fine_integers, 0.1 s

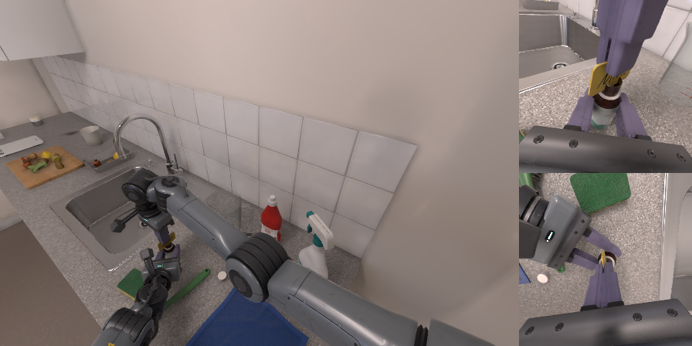R 720 -176 128, 0 0 -100, 99 15 0, 1. L 723 -181 54, 74 -58 -35, -62 -78 0, 34. Base. Camera 219 -64 693, 54 -59 -60, -74 -67 0
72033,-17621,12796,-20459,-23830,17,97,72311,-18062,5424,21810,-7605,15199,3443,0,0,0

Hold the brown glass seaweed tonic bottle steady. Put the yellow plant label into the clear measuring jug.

72149,-17615,14165,-20404,-23923,47,6,72124,-17879,3973,22077,-7777,14821,0,-23,4,1
